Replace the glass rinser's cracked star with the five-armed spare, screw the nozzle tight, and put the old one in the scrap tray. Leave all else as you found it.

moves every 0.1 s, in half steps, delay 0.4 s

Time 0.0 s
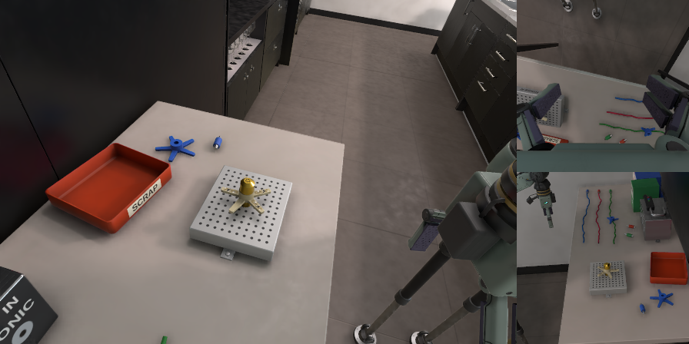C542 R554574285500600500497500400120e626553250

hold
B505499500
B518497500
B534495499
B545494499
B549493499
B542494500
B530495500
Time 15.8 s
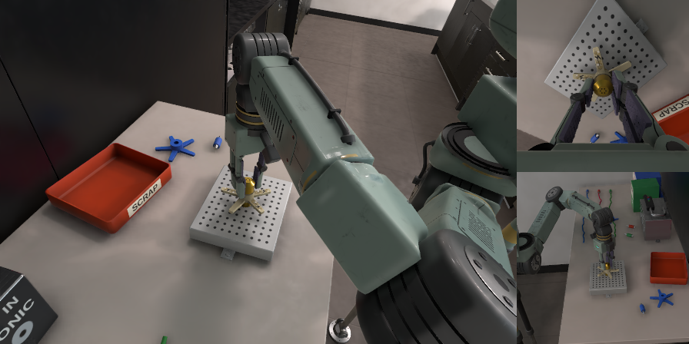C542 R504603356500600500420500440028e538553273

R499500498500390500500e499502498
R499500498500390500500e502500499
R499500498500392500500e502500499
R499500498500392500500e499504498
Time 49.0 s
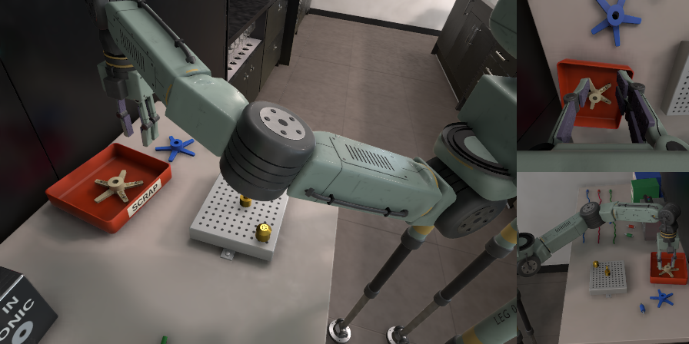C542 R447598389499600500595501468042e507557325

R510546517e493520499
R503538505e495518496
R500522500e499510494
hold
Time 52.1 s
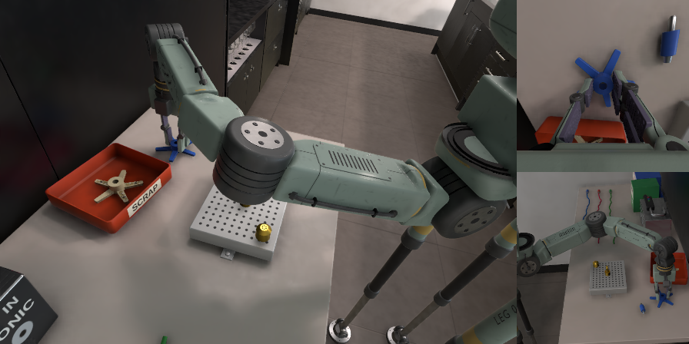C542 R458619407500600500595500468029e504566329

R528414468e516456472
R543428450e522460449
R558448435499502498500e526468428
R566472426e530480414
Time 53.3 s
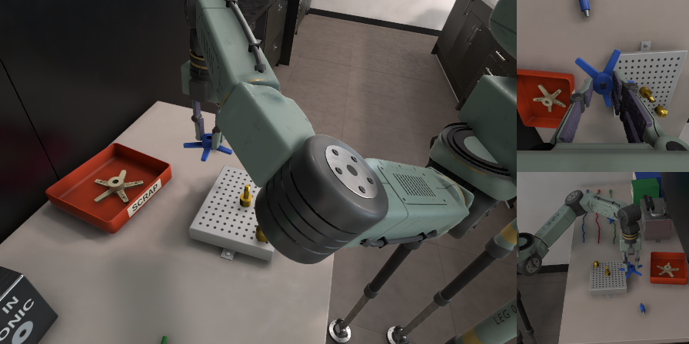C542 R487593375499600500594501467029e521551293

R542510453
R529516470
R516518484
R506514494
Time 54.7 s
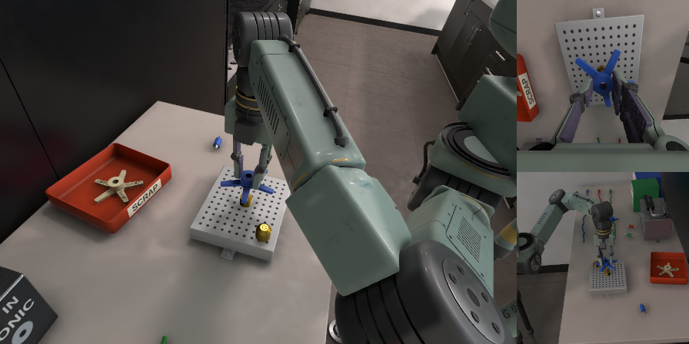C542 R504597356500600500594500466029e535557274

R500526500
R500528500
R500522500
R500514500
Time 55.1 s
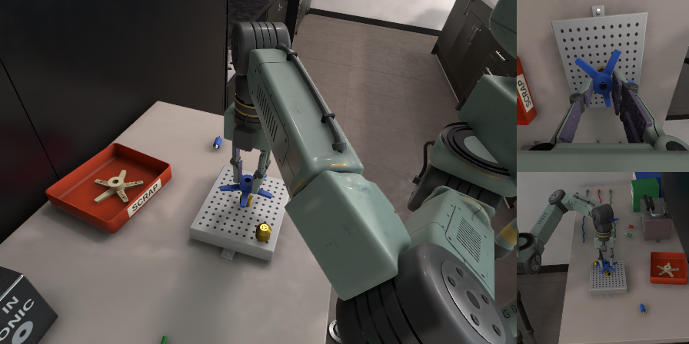C542 R504601356500600500594500466029e535558273

hold
R500502500
hold
hold
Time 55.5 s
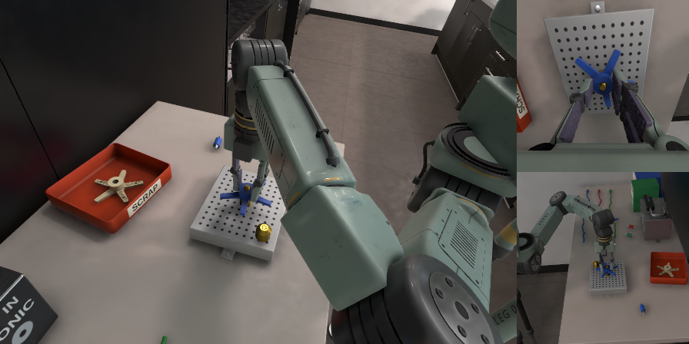C542 R504606356500600500594500466029e535561273

R500500500500500500511
hold
hold
hold
hold
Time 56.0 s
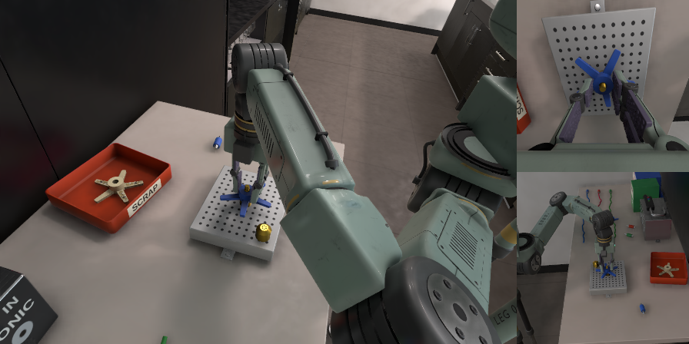C542 R504607356500600500594500466029e535561273

hold
hold
hold
R500488500
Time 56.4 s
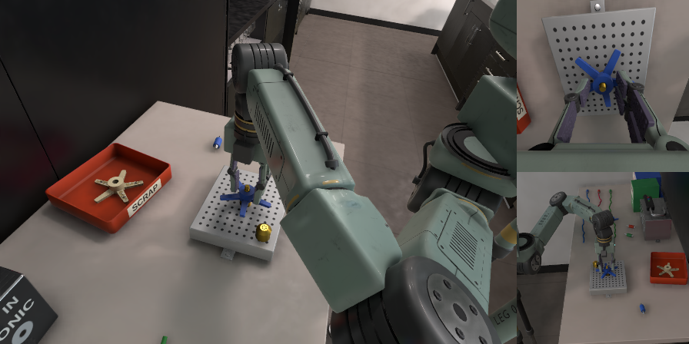C542 R504607356500600500594500466040e535561273

R501474497500498500500
R506464485500488500500
R514464467500476500500
R525476442500466500500
R531492425500460500500
R529506429500464500500
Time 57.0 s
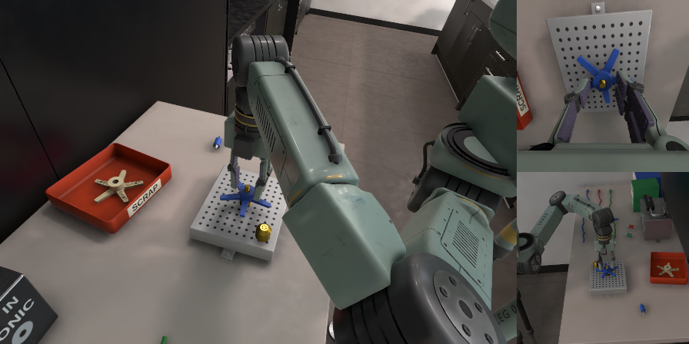C542 R504602355500600500595500469040e536558272

R526514441500468500500e578490463
R515524466499476498500e562468483
R507528484499482498500e534476495
R502518495
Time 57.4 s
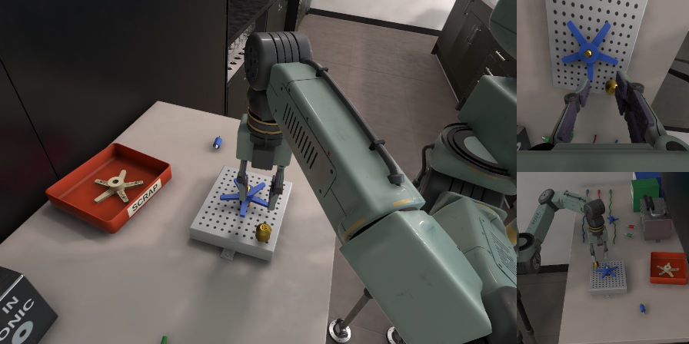C542 R510600341500600501600500496040e551558262

hold
R500500500
hold
R500504500
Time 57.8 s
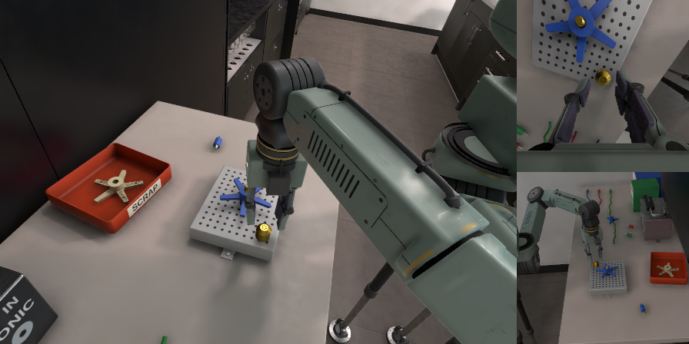C542 R513604336500600500600500509040e560554260

R500516500
R500530500
R500538500
R500536500
R500526500498500501500
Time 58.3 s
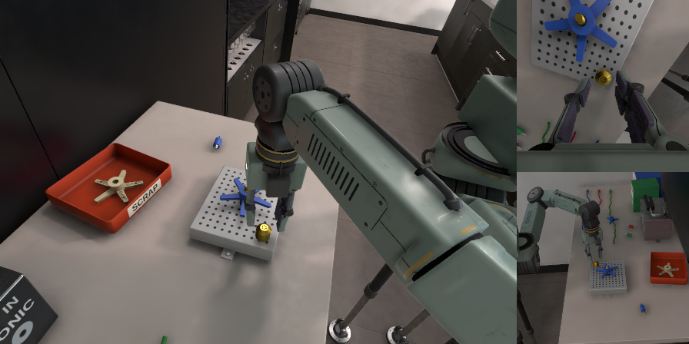C542 R513605336500600500600500509040e560555259

R500514500
R500506500
hold
hold
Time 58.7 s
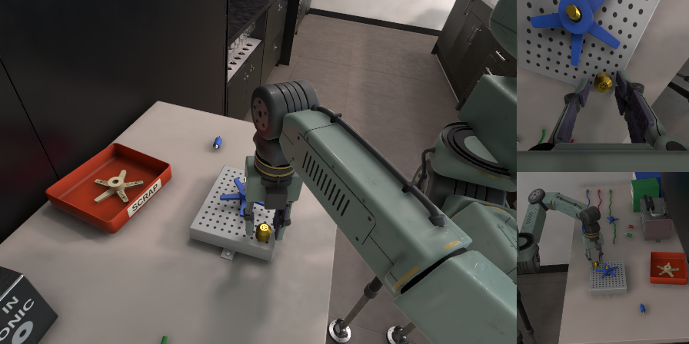C542 R513613336500600500600500509040e559558259

R500500500500500500460
hold
hold
hold
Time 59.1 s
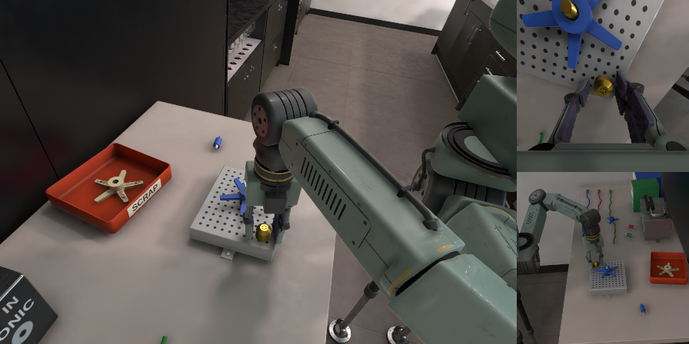C542 R513614336500600500600500509040e559558259

hold
hold
hold
hold
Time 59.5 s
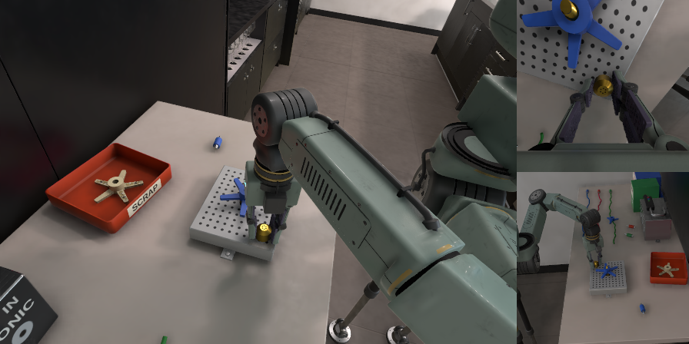C542 R513614336500600500600500509028e559558259

hold
hold
R500490500
R500474500
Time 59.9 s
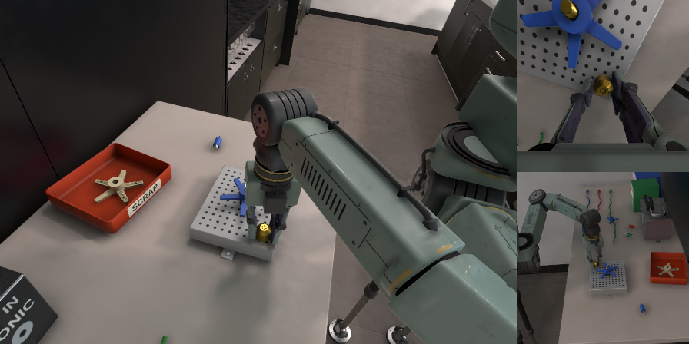C542 R513614336500600500600500509028e559558259

R500454500500502500500
R498440504500506500500
R490436522500510500500
R482442545500514500500e458464535
R474464563500516500500e443464546
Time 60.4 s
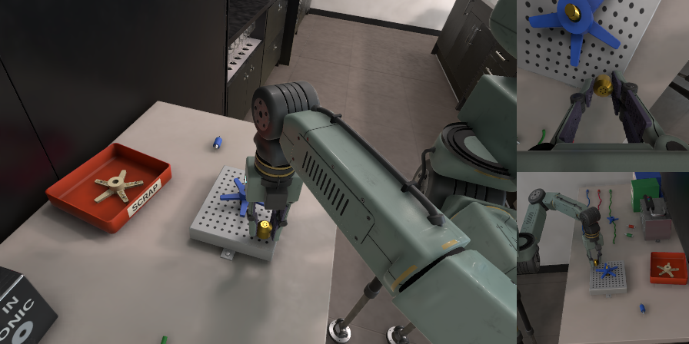C542 R513608336500600500600500509028e559556259

R470488570500516500500
R474502563500514500500
R478508551501510502500
R486512533501508502500
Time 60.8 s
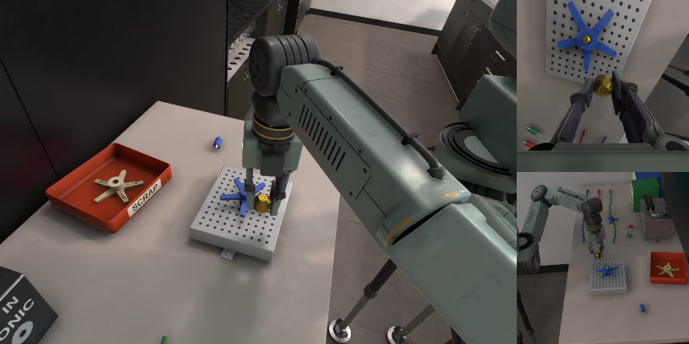C542 R509597344500600500600500499028e552550266

R492516518
R497510506502502499500
hold
hold
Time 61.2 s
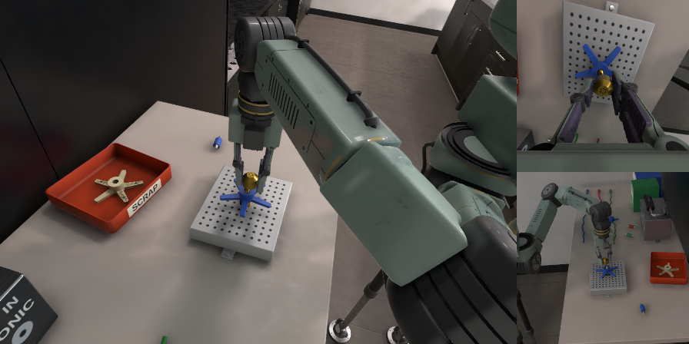C542 R504599355500600499600500491028e541548274

R500500500
hold
R500502500
R500504500
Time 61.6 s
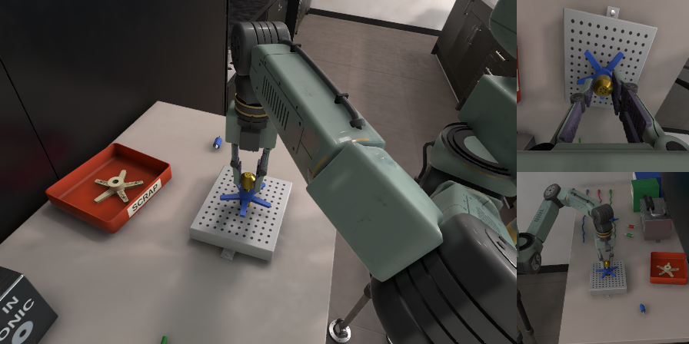C542 R504600356500600500599500490028e540549274

R500508500
R500508500
R500510500
R500510500
hold
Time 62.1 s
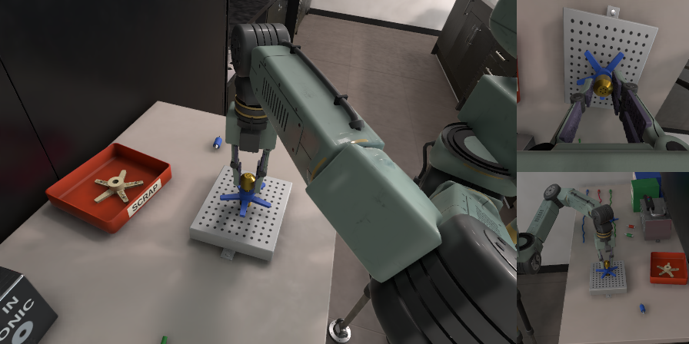C542 R504601356500600500599500490028e540549274

hold
R500502500501546502500
R500502500501590502500e480544493
R500502500500606500500
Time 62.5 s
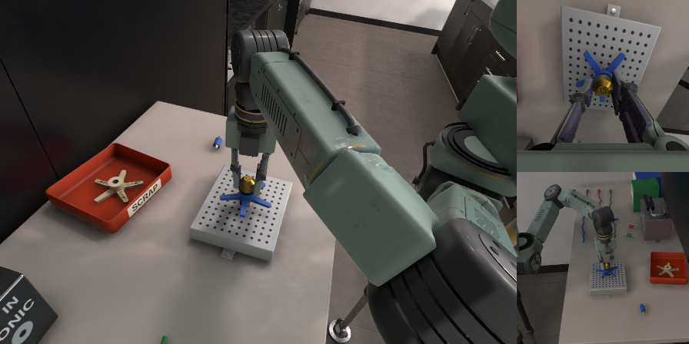C542 R504603356500600500599500490028e539550274

R500502500500610500500
R500502500500608500500e490522499
R500502500500608500500e496510500
R499502498501610502500e502504496
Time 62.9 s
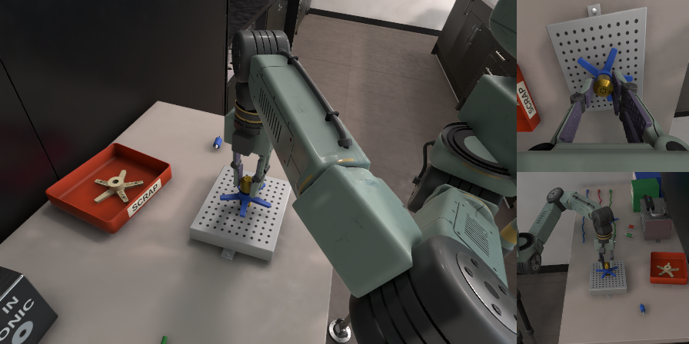C542 R504603356500600500581500441028e536557273

R499502498501610502500e500504500
R499502498500610500500e500500500
R499502498500608500500e503496498
R499502498501608502500e502502499
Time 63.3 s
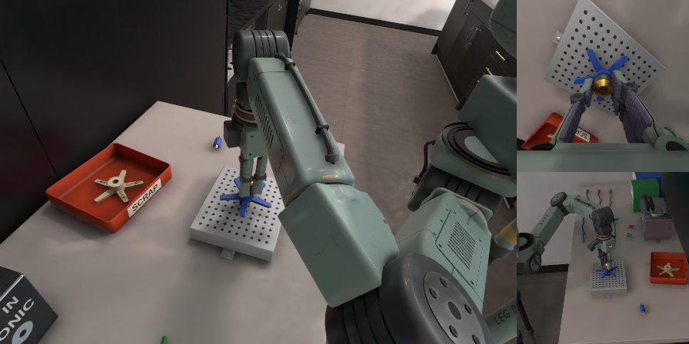C542 R504603356500600500514500401028e534561273

R499502498500608500500e499504498
R499502498500610500500e497506499
R499502498501606502500e505496497
R497502499500608500500e500500500
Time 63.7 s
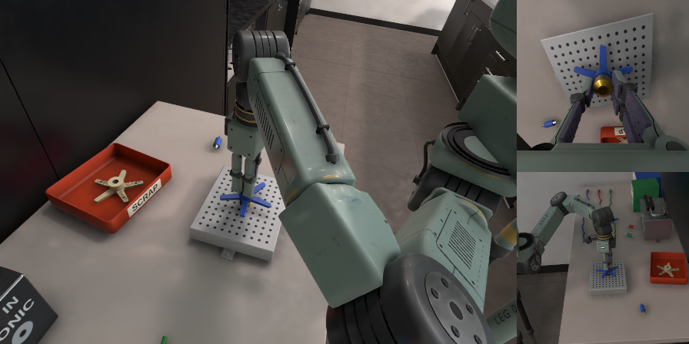C542 R504603356500600500438500422028e534561273

R497502499500608500500e500500500
R497502499501606502500e499506498
R497502499501610502500e500502500
R497502499501610502500e503496501
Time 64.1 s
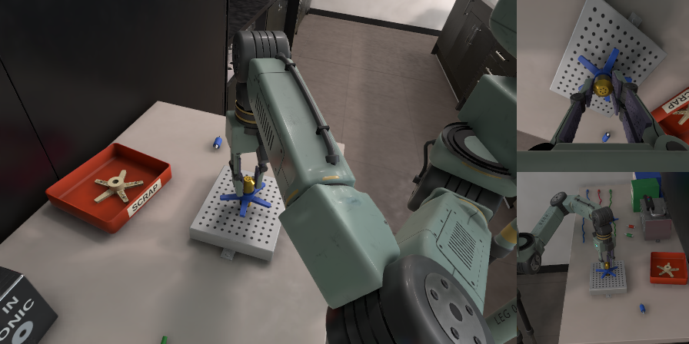C542 R504603356501600500400501492028e534561273

R498502501501606502500e500502500
R498502501501606502500e503498498
R498502501501608502500e497508499
R498502501501608502500e501504497
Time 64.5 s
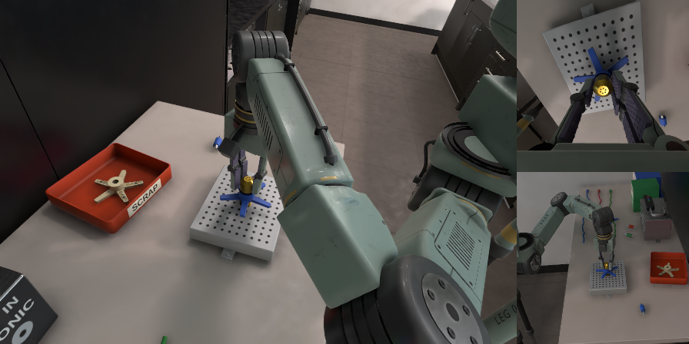C542 R504603356501600500425501566028e534561273

R498502501501608502500e501502497
R500502500501608502500e503498498
R500502500502606499500e495516498
R500502500502610499500e485536502
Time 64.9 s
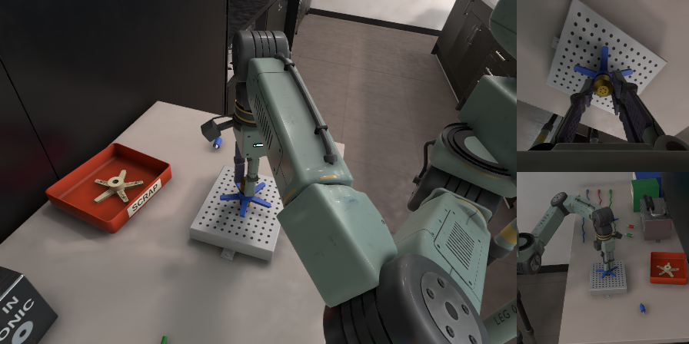C542 R504603356500600499496501600028e533561273

R500502500502600499500
R500502500502562499500
R500502500502524499500
hold
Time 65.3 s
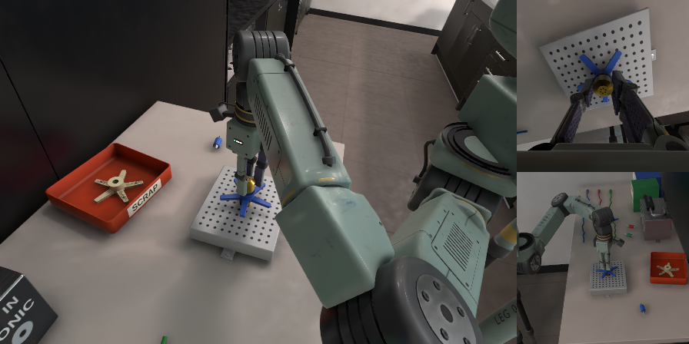C542 R504603356500600499570501572028e532564274

hold
R500504500502490499510
R500504500502474499506e509488495
R500502500500440500500
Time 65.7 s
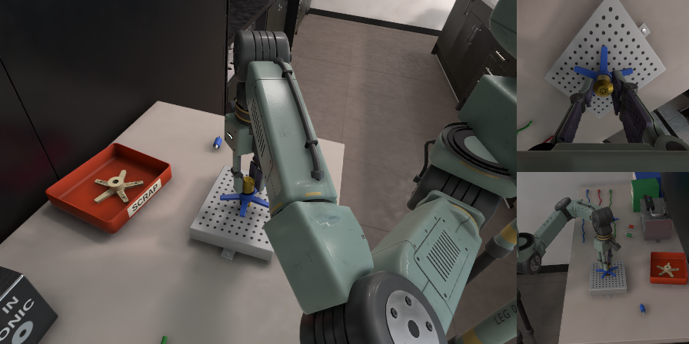C542 R504603356500600499587500549028e530569274

R500498500500410500500e520458495
R500498500500394500500e525450495
R500500500500390500500e528448496
R500500500502390499500e528448500
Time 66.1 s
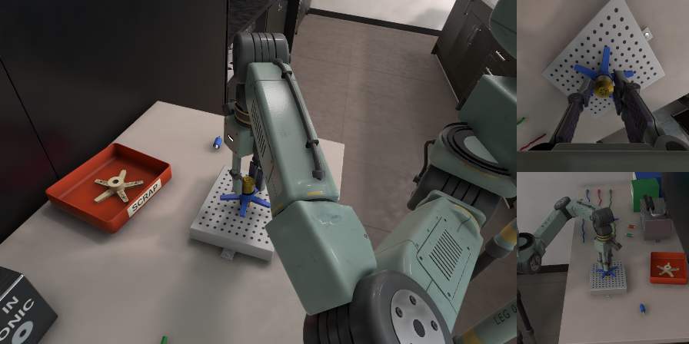C542 R504603356500600500574500567034e531566274

R500498500502392499500
R500498500500390500500e512480500
R500500500500390500500e500500500
R500500500500392500500e502498499
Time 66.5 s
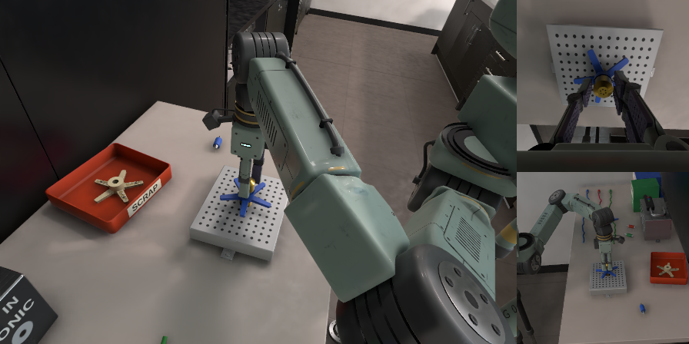C542 R504603356500600500504500600034e537555273

R500500500500392500500e500500500
R500500500500392500500e502498499
R500500500500394500500e500502500
R500500500500390500500e495512498
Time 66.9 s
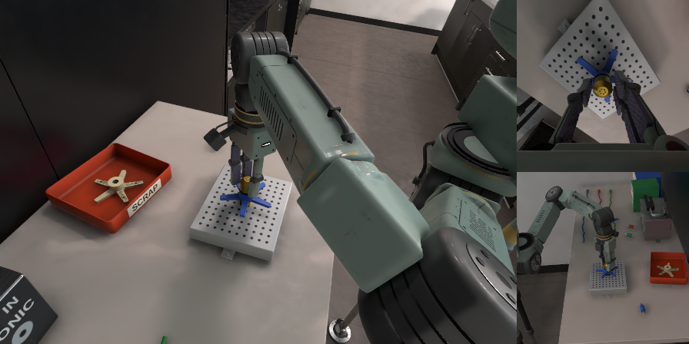C542 R504603356500600500430500571034e539552273

R500500500500390500500e497506499
R500500500500390500500e500500500
R500500500500392500500e500500500
R500500500502392499500e503496501
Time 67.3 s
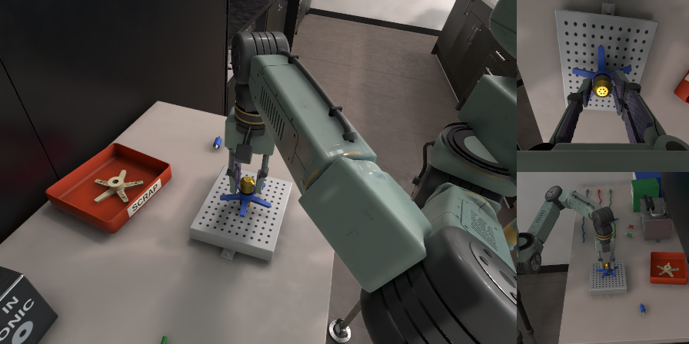C542 R504603356500600500400500498034e538553273

R500500500502392499500e498502501
R500500500500390500500e500500500
R500500500500392500500e500500500
R500500500500390500500e498502501
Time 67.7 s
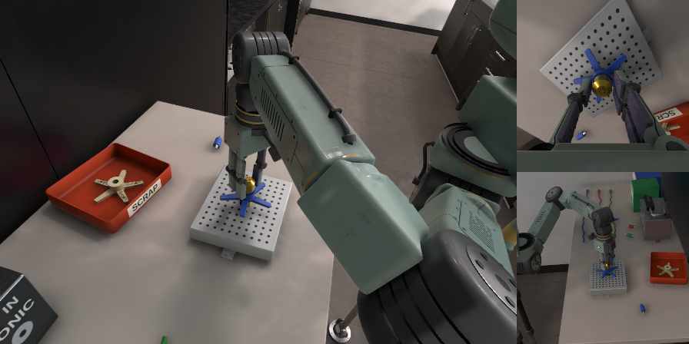C542 R504603356500600500433500426034e539552273

R500498500500390500500e501496502
R500500500502394499500e500500500
R500500500502394499500e502498499
R500500500500390500500e500500500
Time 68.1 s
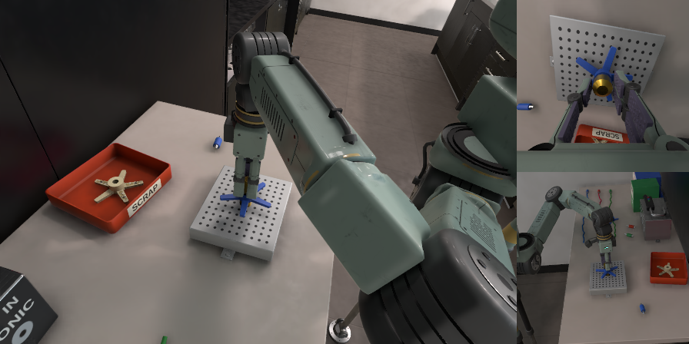C542 R504603356499600500509500400034e538553273

R500500500500392500500e504492502
R500500500500392500500e504492502
R500500500500398500500
R500500500500436500500
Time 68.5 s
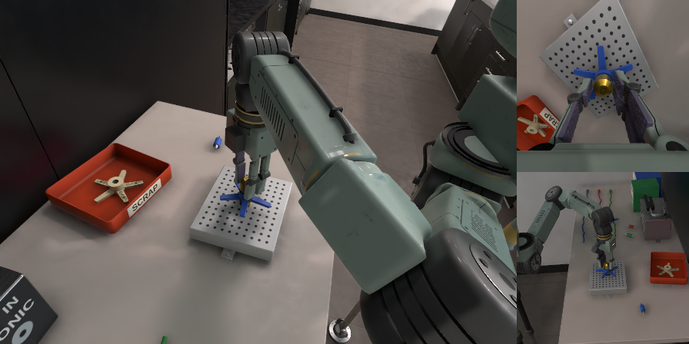C542 R504603356500600500579500438034e539552273

R500498500500476500500
hold
hold
R500500500500510500466
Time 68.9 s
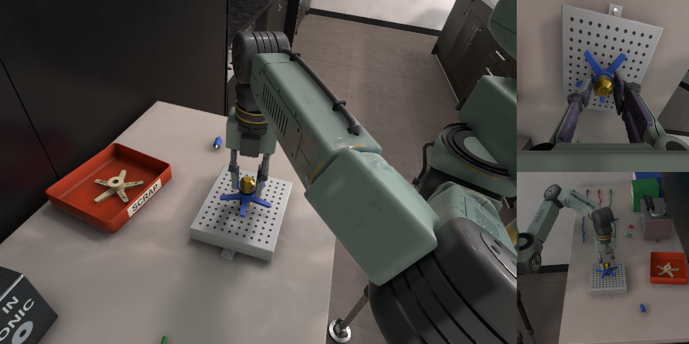C542 R504603356499600500600501500034e540548274

R500500500500524500500
R500502500500556500500
R500502500500590500500
R500502500500606500500e471554498
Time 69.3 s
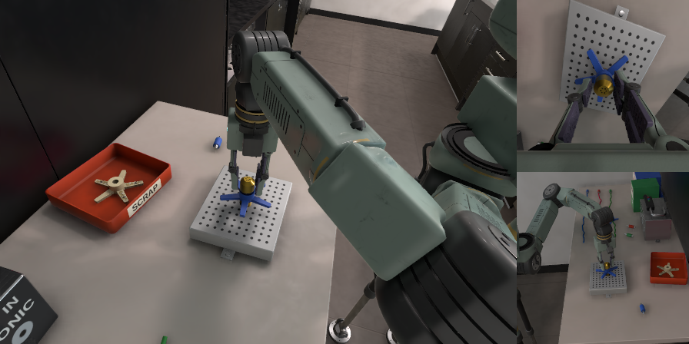C542 R504603356500600500600500499034e540549274

R500502500500608500500
R500502500500610500500e490522499
R499502498500608500500e500502500
R499502498500608500500e502498499
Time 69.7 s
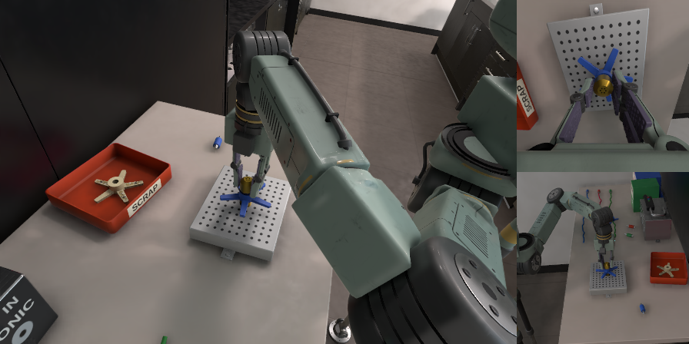C542 R504603356500600500583500445028e536558273

R499502498500606500500e497506502
R499502498500610500500e498502501
R499502498500610500500e503496498
R499502498500608500500e500502500
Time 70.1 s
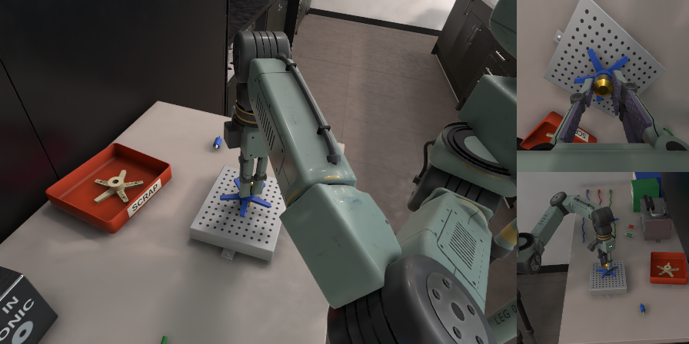C542 R504603356500600500517500402028e534561273

R499502498500608500500e503496498
R499502498501608502500e498506501
R499502498501606502500e501504497
R497502499500608500500e498502501
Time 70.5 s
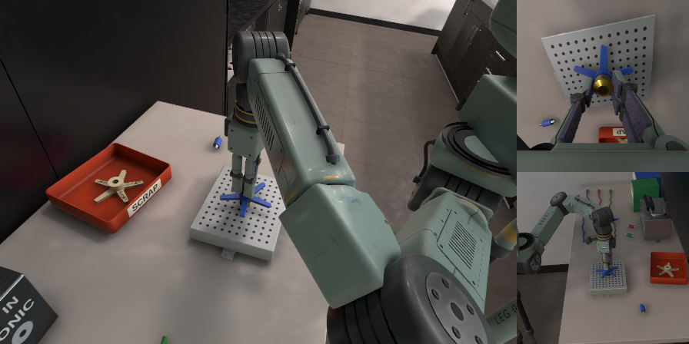C542 R504603356500600500439500420028e534561273

R497502499498606501500e500498500
R497502499501608502500e505494497
R497502499501610502500e500500500
R497502499501608502500e498504501
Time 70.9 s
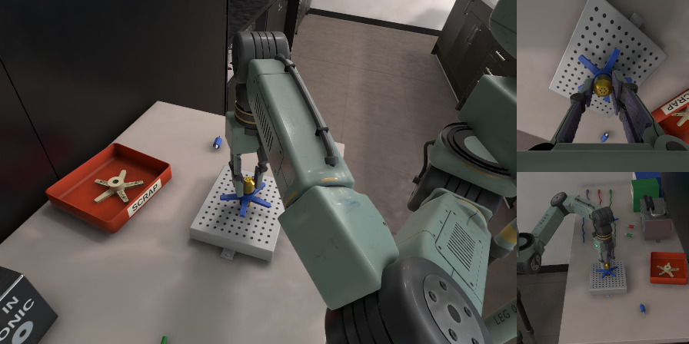C542 R504603356501600500401501489028e534561273

R498502501501606502500e497508499
R498502501501610502500e503496498
R498502501501608502500e503496498
R498502501501606502500e502500499
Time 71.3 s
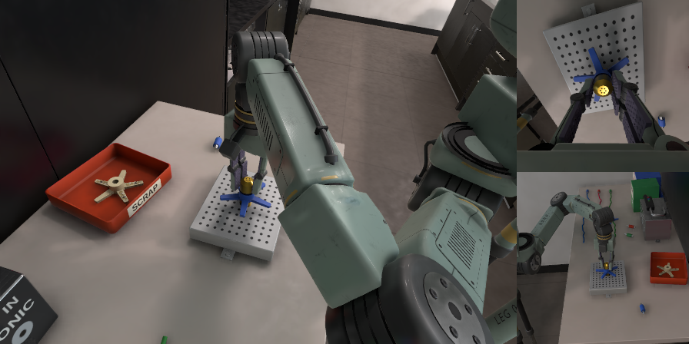C542 R504603356501600500423501564028e534561273

R498502501501606502500e498510497
R500502500503610501500e501506497
R500502500503610501500e495520498
R500502500503608501500e496518498
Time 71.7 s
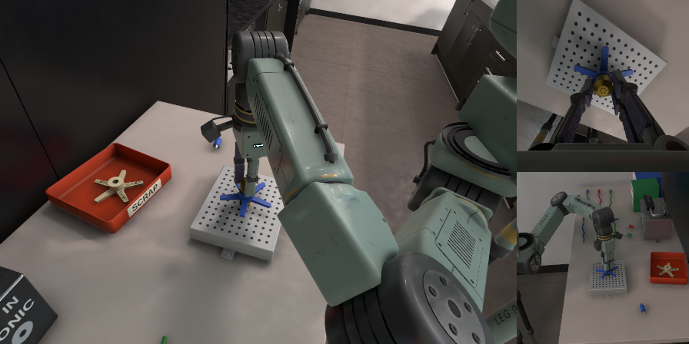C542 R504603356501600499494501600028e534561274

R500502500502600499500e497510499
R500502500502562499500
R500502500502520499500
hold
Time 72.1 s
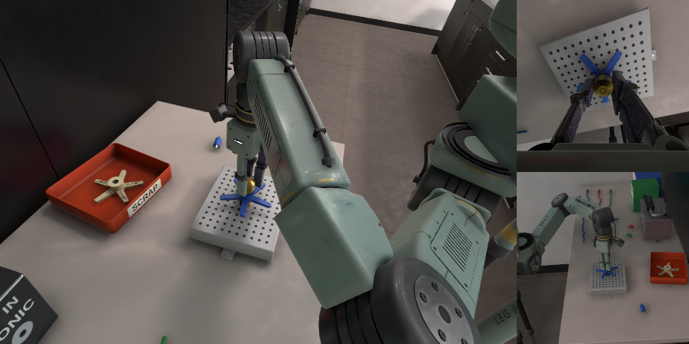C542 R504603356500600499569501572028e533563273

hold
R500502500502492499510
R500502500502476499506
R500502500502442499500e515472498
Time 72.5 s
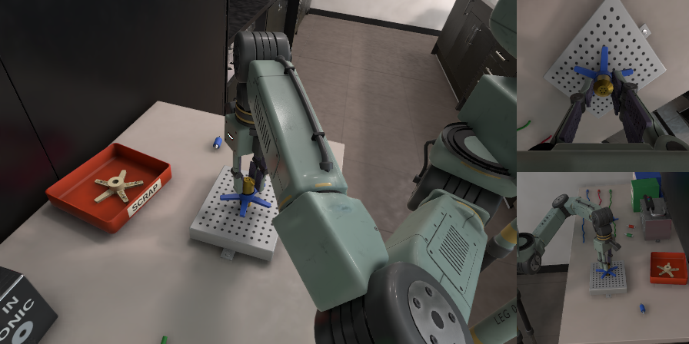C542 R504603356500600500586501551028e532564273

R500502500502408499500
R500502500502394499500e526450501
R500502500502390499500
R500500500500388500500e514472501
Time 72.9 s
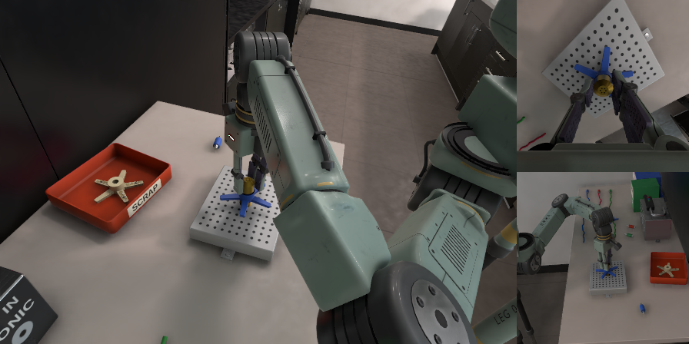C542 R504603356499600500574501568028e534561273

R500498500500392500500e505488502
R498498501502390499500e502498499
R500500500502392499500e499504498
R500500500500392500500e503496501
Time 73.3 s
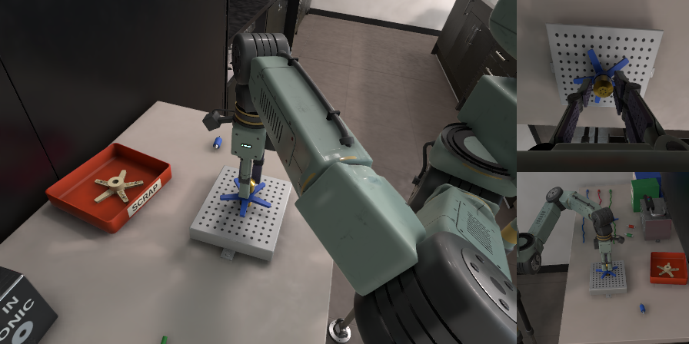C542 R504603356500600499503501600034e538553273

R500500500500390500500e500500500
R500500500500392500500e495510498
R500500500500394500500e497504499
R500500500499394498500e497504499
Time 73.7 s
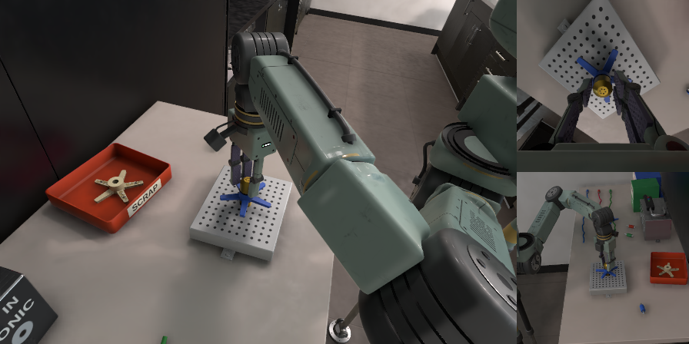C542 R504603356500600500429500570034e539552273

R500500500501392497500e500500500
R500500500500392500500e502500499
R500500500500392500500e500502500
R501500502500390500500e502496499
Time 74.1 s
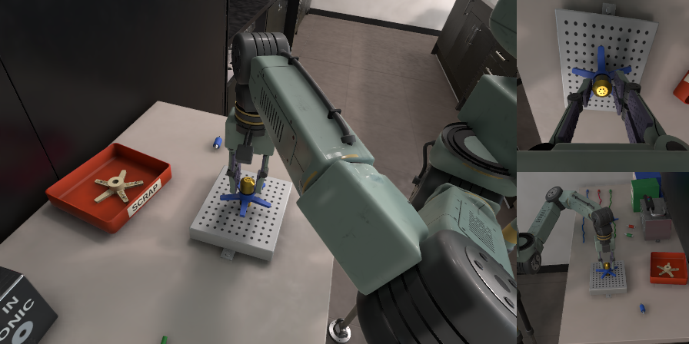C542 R504603356500600500400500496034e538553273

R500500500500392500500e499502498
R500500500500390500500e502500499
R500500500500392500500e500500500
R500500500500390500500e500500500
